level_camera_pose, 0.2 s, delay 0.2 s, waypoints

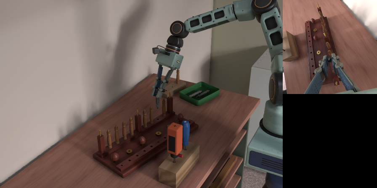R 39 769 1407, -36 87 -35, -70 -1 71, 14. Base. Camera 938, -2 48 88, 100 4 0
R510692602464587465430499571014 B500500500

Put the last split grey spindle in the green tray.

R513674605464587465430500571007
